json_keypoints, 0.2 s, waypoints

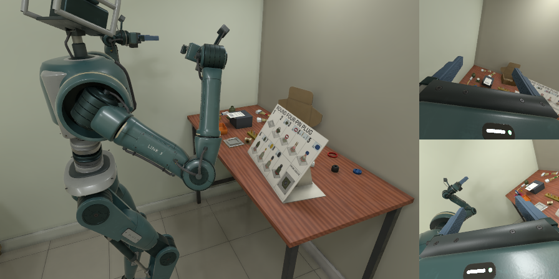R 391 -81 535, 18 97 -15, 89 -23 -39, 110. L 327 457 560, 98 19 -7, 19 -98 2, 110. Base. Camera 102 -909 674, 31 83 -46, 93 -37 -3
{"right": {"points": [369.3, -197.5, 552.7, 333.5, -66.0, 560.2, 449.4, -95.8, 509.6]}, "left": {"points": [209.2, 434.3, 568.4, 339.1, 392.8, 561.7, 314.6, 520.4, 558.7]}, "base": [0.0, 0.0, 0.000]}

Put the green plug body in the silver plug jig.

{"right": {"points": [370.2, -197.0, 552.8, 334.3, -65.5, 560.3, 450.3, -95.3, 509.6]}, "left": {"points": [210.2, 434.9, 568.1, 340.1, 393.4, 561.3, 315.6, 521.0, 558.3]}, "base": [27.0, -2.1, 0.094]}
